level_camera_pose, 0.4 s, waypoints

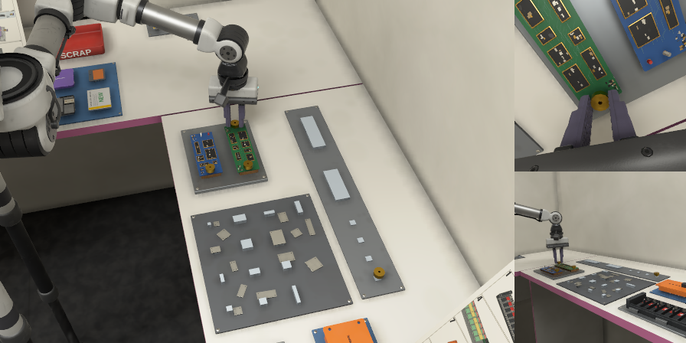R -59 981 1096, 0 100 0, -100 0 6, 20. Base. Camera 1018, 0 73 69, 100 0 0
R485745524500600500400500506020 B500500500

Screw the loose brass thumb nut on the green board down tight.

R485745524500600500445500584000
